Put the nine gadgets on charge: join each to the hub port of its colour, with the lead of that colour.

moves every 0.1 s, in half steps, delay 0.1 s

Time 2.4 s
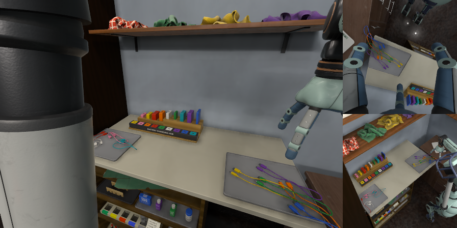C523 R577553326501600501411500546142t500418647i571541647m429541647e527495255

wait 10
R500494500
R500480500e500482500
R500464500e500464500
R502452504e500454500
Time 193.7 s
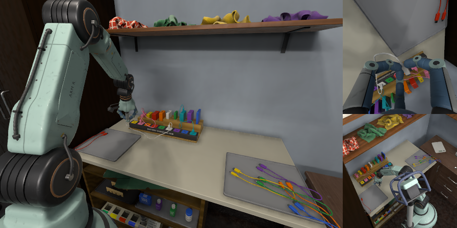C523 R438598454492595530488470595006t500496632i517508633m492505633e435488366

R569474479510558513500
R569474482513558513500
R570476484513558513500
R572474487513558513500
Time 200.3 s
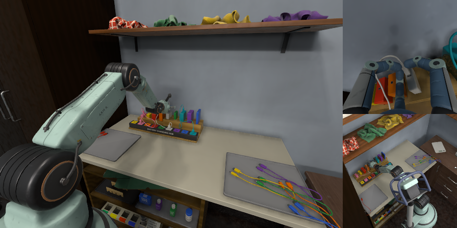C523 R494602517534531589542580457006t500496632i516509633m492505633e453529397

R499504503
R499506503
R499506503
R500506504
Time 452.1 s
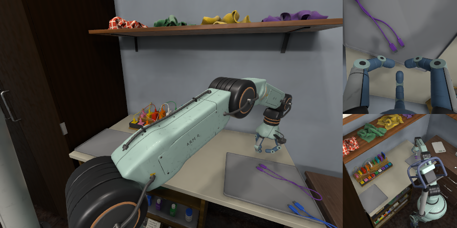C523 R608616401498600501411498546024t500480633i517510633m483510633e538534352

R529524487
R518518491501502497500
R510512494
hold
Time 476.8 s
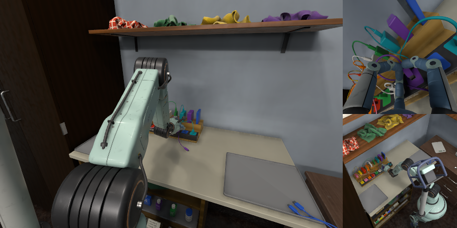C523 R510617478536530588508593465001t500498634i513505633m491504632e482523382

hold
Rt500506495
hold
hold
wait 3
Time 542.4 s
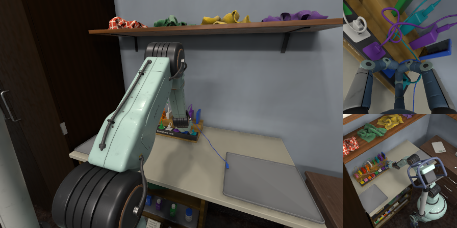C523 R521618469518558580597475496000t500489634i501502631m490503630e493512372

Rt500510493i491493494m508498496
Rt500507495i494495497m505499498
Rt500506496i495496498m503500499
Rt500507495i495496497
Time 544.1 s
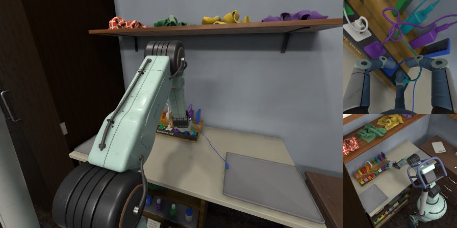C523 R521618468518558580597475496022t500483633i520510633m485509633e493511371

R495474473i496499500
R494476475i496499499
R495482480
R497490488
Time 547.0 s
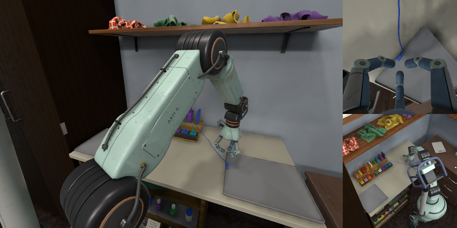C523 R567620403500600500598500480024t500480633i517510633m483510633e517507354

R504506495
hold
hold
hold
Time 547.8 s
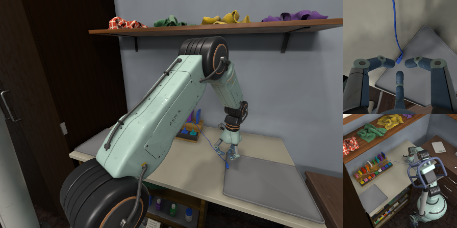C523 R567625405500600500597500474025t500479633i518510633m483510633e518510355

R486546527500514500500
R490536515500508500500
R495526508502504499500
R499516503
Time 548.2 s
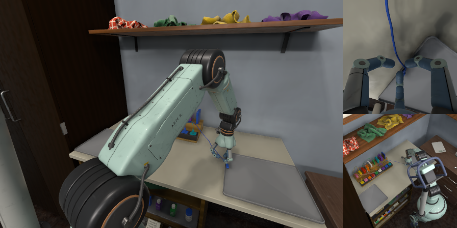C523 R564634410500600499594500466025t500479633i518510633m482510633e519517360

hold
hold
R500500500
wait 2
R500502500
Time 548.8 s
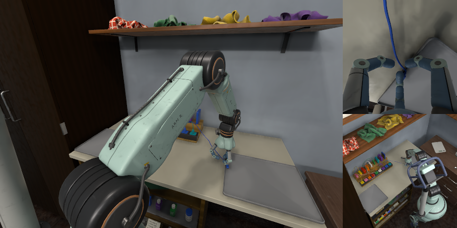C523 R564636410500600500594500466025t500479633i518510633m482510633e519518361

R500504500
R500504500
R500504500
hold
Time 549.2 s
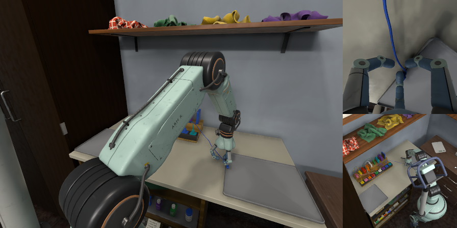C523 R564637410500600500594500466025t500479633i518510633m482510633e519518361

hold
hold
Rt500502500i499500500m502499500
Rt500505500i495498500m505498500
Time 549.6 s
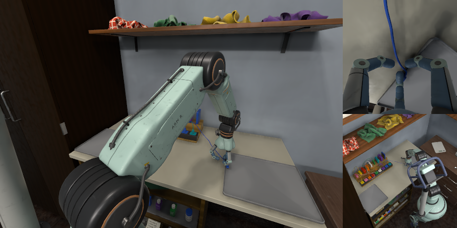C523 R564637410500600500594500466025t500479633i518510633m482510633e520518361

Rt500505500
Rt500504500i495497500m505497500
Rt500504500i496497500m505497500
Rt500504500i496497500m505497500
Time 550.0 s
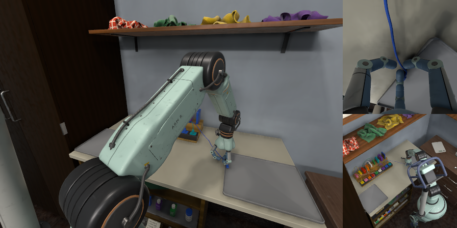C523 R564637410500600500594500466014t500485633i513508633m488507633e520518361

Rt500504500i495497500m505497500
Rt500504500i495497500m505497500
Rt500505500i495497499m505497499
Rt500505500i494497499m506497499
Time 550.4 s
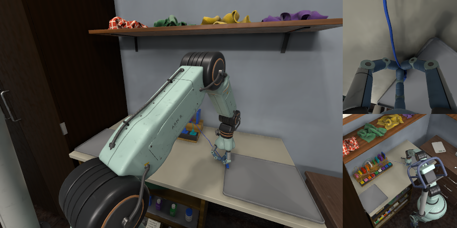C523 R564637410500600500594500466005t500489633i509505634m492505634e520518361

Rt500506499m503499498
Rt500502498i496498497m505497496
Rt500505496i493496494m508495493
Rt500507495i490494492m511493491
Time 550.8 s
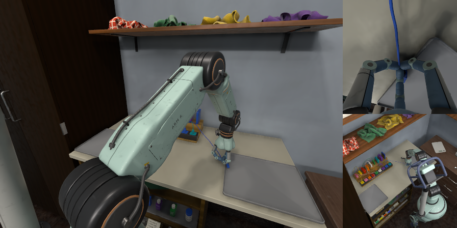C523 R564637410500600500594500466002t500491634i508505634m492504635e519518361

Rm511494492
R498490501i490495493m511494492
R493474504
R484468508
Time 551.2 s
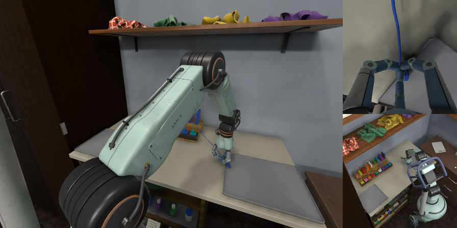C523 R564635410500600500594500466000t500493633i508503633m493503634e519518361

R477474512
R472486515
R467498515
R467510515
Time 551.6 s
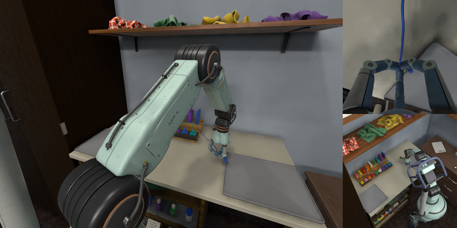C523 R558631413500600500594500466000t500493633i508503633m494503634e516514361

R472522515
R477532512
R484538508
R490530503
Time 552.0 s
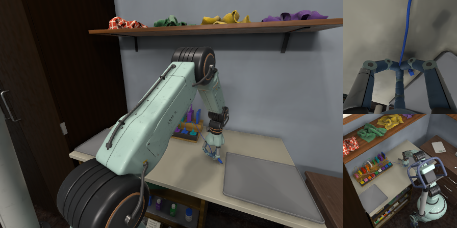C523 R553636416500600500594500466000t500493633i508503633m494503634e513515364

hold
hold
hold
Rt500502497i493497495m506497494
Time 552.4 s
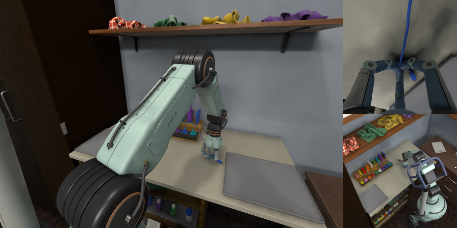C523 R552639416500600500594500466000t500493633i508503633m494503634e514517365

Rt500491501i504504498m495503497
Rt500481501i515510500m483510499
Rt500479502i518512500m481512500
Rt500484501i516510501m484510501
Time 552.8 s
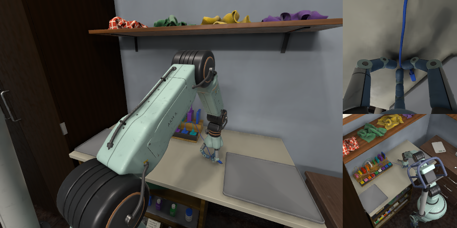C523 R552639416500600500594500466020t500480633i515509632m485508632e514517365

Rt500493500i508505500m492505500
hold
Rt500500499
R503498501
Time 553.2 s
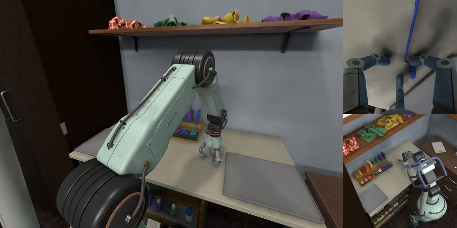C523 R552639416500600500594500466045t500469634i526515633m474515633e514517365

R505494504
R506490506
R507486508
R506482506
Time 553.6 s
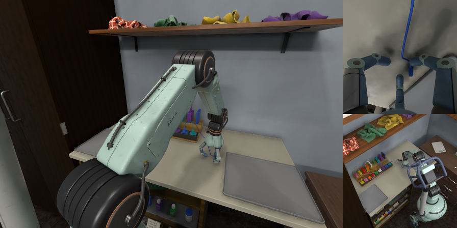C523 R553637417500600500594500466045t500470633i527515633m474515633e514517365

R503482501
R502478499
R500470500
R500476500
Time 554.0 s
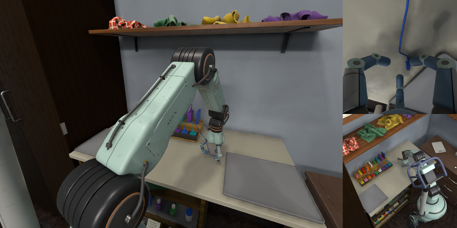C523 R553632417500600500594500466045t500470633i527515633m474515633e513515364

R500490500
hold
hold
hold
hold
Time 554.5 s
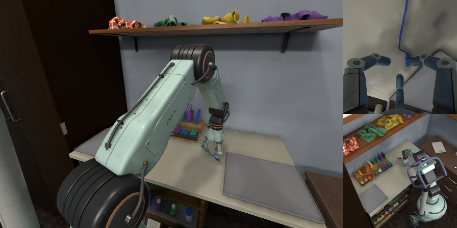C523 R553630417500600500594500466045t500470633i527515633m474515633e512514363

R504504502500486500500t500506500i496497500m504498500
R509510504500470500500t500507500i491494500m509495500
R514516508500452500500i491495500m504498500
R518520510500440500500t500504500i495498500m504497500
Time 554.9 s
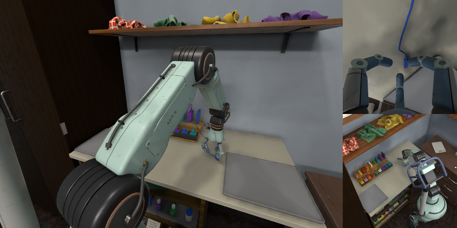C523 R555631418500600500598500481033t500475633i521512633m479512633e513515364

R520522509500438500500t500503500i497499500m503498500
R519522507500444500500t500503500
R511522507500464500500t500499499i498498499m502499499
R504522502500482500500t500504497i492495496m508496496
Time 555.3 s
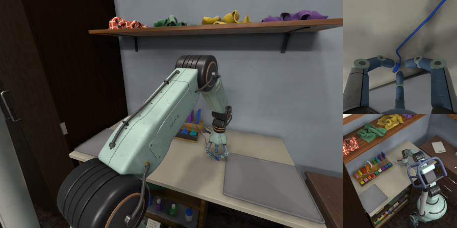C523 R559636420500600499597500524025t500479633i517510633m482510633e516520366

R501516502t500502499i497498498m503498498
R500512500t500505498i494497497m506496497
Rt500499501i504503502m497502502
Rt500499502m496502503
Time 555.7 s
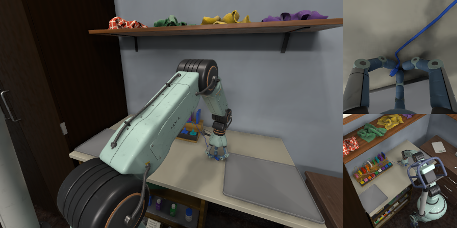C523 R559640420500600499596500529015t500482631i512507630m487507630e517523367

R500500500t500498502m495503504
Rm497502501
Rm499501500
R500502500
R500506500
R500508500
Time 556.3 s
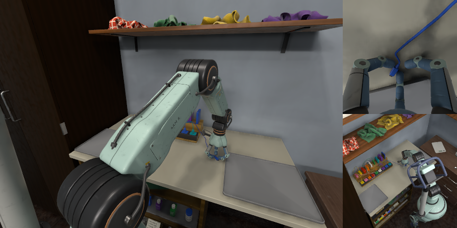C523 R559640420500600500596500528024t500480633i517510632m483510633e517523367

R500500500
Ri501500501m500500501
hold
hold
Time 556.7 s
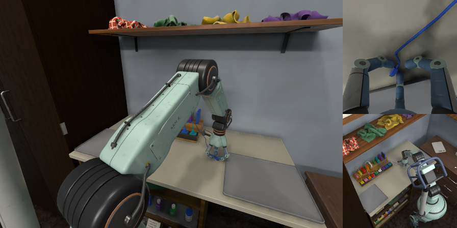C523 R559640420500600500596500528024t500480633i517510632m483510633e517523367

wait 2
Rt500505500i496497500m504497500
hold
Rt500505500m504497500
Rt500499500i496498500m501500500
Ri496498500
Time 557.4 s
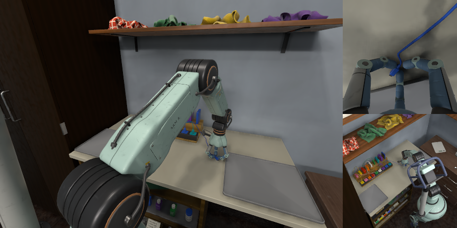C523 R559640420500600500596500528016t500484633i514508632m486508633e517523367

Ri496498500
Ri496498500
Ri496498500
Ri496498500
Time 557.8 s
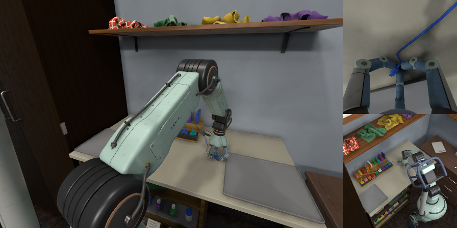C523 R559640420500600500596500528014t500483633i509505632m486508633e517523367

Ri496498500
Ri496497500
Rt500503499i498499498m503498498
Rt500506497i495497495m507496496
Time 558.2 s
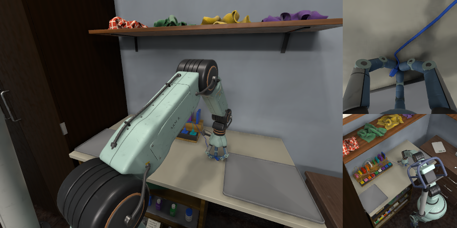C523 R559640420500600500596500528011t500483633i505503633m486508633e517523367

Rt500508496i493496493m510494494
R500498500i494496495m507496496
R500496500t500505498i495497497
R500492500i496497497m504497498
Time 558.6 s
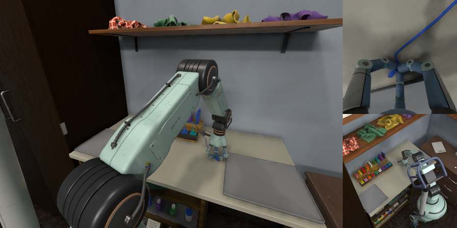C523 R559640420500600500596500528003t500486631i503502630m491506630e517523367

R500486500i495496497m505497497
R500478500t500506497i494496496m506496496
R500470500i493495495m507495496
R500464500
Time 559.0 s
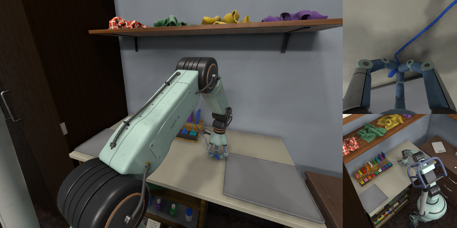C523 R559637420500600500596500528003t500487632i503502631m491506631e516521366

R500462500
R500468500
R500474500t500507496i493495494m507495494
R500484500
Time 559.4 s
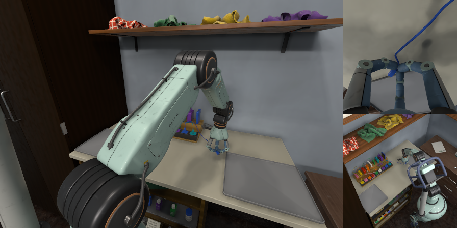C523 R559629420500600500596500528002t500487632i503502631m491506632e515517364

R500492500
hold
hold
hold
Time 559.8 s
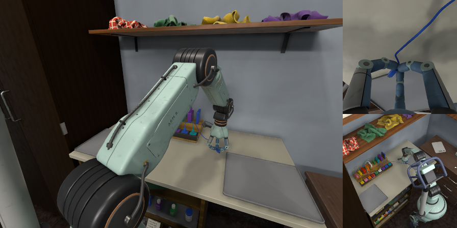C523 R559627420500600500596500528002t500487632i502502631m491506632e514516364

R500492500502502496500
R500480500506504494500
R497466499510508489500
R497452499515512486500
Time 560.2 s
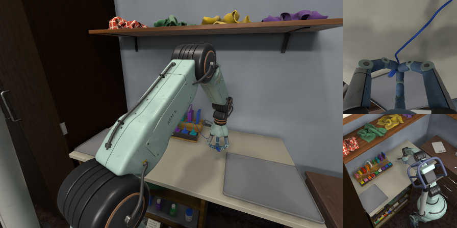C523 R559624420503600503596496526002t500487632i502502631m491506632e513514362

R493438504522516482500
R488430512527518479500
R483418518534518479500
R478408525540518481500
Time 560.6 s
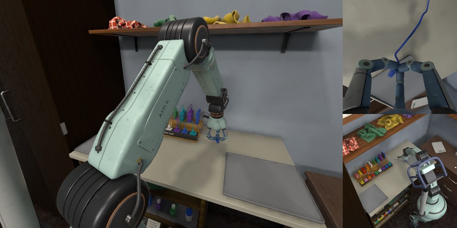C523 R557609422519596519597479512002t500487632i502502631m491506632e505500355

R473404533545516482500
R470406539550514486500
R467418550552512490500
R468430564552510494500
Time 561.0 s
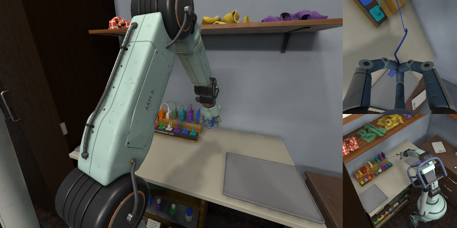C523 R552588431534581548594467490002t500487632i502502631m491506632e494487343

R468444575551506499500
R468456582550504502500
R468470590551500507500
R474480593549500508500
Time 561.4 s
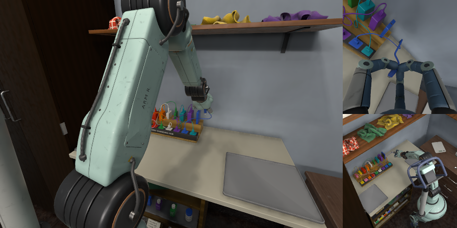C523 R545576448537557573593474474002t500487632i502502631m491506632e490485342

R480492587543498509500
R487500578537496510500
R491506566531496509500
R493506554523496507500
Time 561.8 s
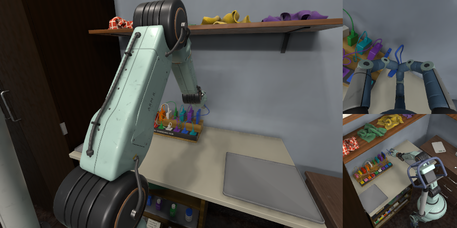C523 R541573467532535588595490470002t500487632i502502631m491506632e492492352

R495504538518496506500
R496502524512498504500
R497504511
R499500503503500501500
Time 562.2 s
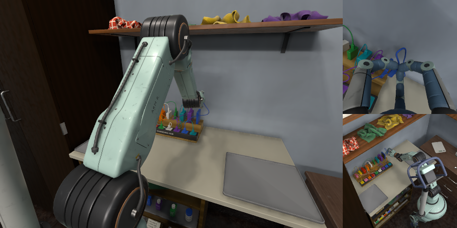C523 R540573474529526592595497470002t500487632i502502631m491506632e494498359

R500500500502500499500
hold
R500502500
hold
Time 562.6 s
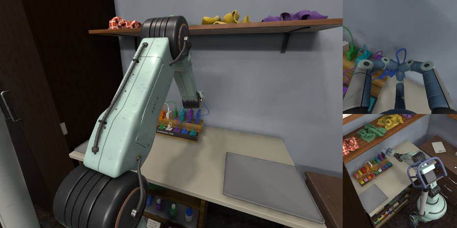C523 R540573474529525592595497470002t500487632i502502631m491506632e494499359

R501500502
R505502511502500499500
R510506524
R518510545506500499500
R525512560508498498500
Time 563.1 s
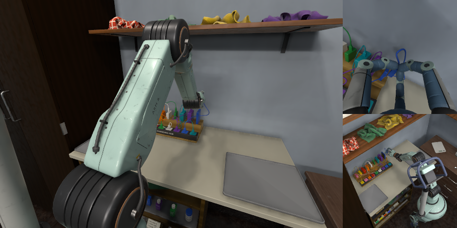C523 R541574477529524592595497470002t500487632i502502631m491506632e495501361

R528514565510498497500
R527512563511500495500
R521510550509500495500
R512506532505500497500
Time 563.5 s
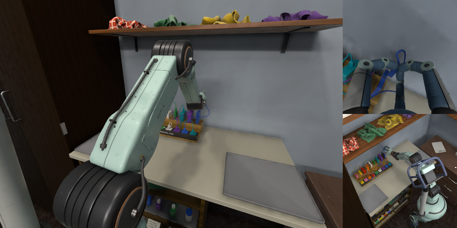C523 R546577491529517594596497471002t500487632i502502631m491506632e499513370

R507502515
hold
hold
hold
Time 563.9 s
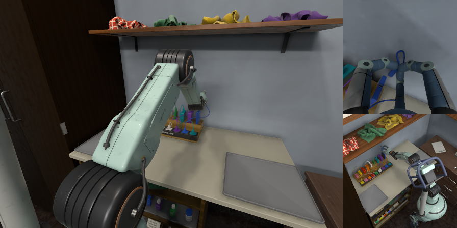C523 R548577495529515594596496471002t500487632i502502631m491506632e500517372

hold
R501508502498498504500
R501516502492494507500
R501526502486492511500
R501532502481492514500
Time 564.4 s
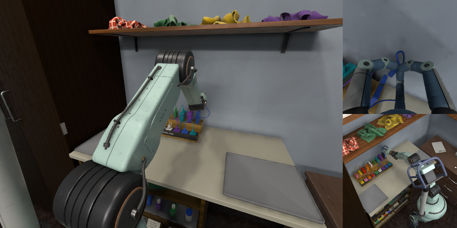C523 R548579495527518595596498473002t500487632i502502631m491506632e501517372

R501530502481494514500
R501520502485498509500
hold
R500502500
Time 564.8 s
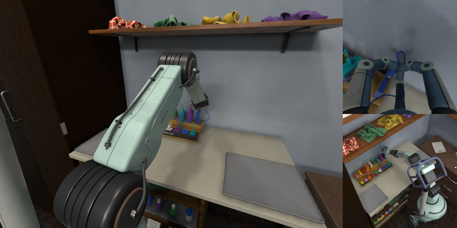C523 R548585496521532592597503477002t500487632i502502631m491506632e503519373

R500500500498500501500
hold
hold
hold
